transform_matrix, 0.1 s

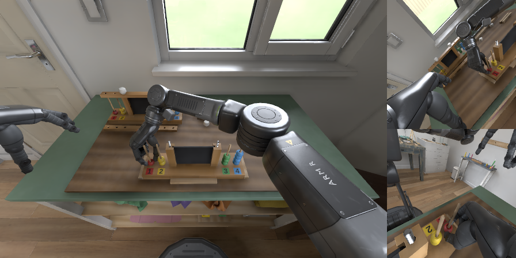R 415 155 58, -32 -16 -93, -50 86 2, 9, tips 15 29 124, 15 63 125, 7 45 64, -10 43 57, -22 41 52. L 356 334 223, 0 0 -100, -97 26 0, 96, tips 15 12 123, 21 -106 124, 4 -106 125, -13 -107 122, -28 -104 102. Base. Head 0 37. Camera 160 3 486, 69 0 -72, 0 -100 0
right matrix: -0.804 -0.502 -0.319 0.415 -0.476 0.864 -0.161 0.155 0.357 0.023 -0.934 0.058; gripper: 0.009; thumb: 0.015 0.029 0.124; index: 0.015 0.063 0.125; middle: 0.007 0.045 0.064; ring: -0.010 0.043 0.057; little: -0.022 0.041 0.052
left matrix: -0.256 -0.967 -0.001 0.356 -0.967 0.256 0.001 0.334 -0.001 0.001 -1.000 0.223; gripper: 0.096; thumb: 0.015 0.012 0.123; index: 0.021 -0.106 0.124; middle: 0.004 -0.106 0.125; ring: -0.013 -0.107 0.122; little: -0.028 -0.104 0.102
base: 0.000 0.000 0.000
head: -0.001 0.647

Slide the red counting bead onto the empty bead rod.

right matrix: -0.804 -0.502 -0.319 0.415 -0.476 0.864 -0.161 0.155 0.356 0.022 -0.934 0.058; thumb: 0.015 0.028 0.124; index: 0.015 0.064 0.125; middle: 0.007 0.044 0.064; ring: -0.010 0.042 0.057; little: -0.021 0.041 0.052
left matrix: -0.256 -0.967 -0.001 0.356 -0.967 0.256 0.002 0.334 -0.001 0.001 -1.000 0.223
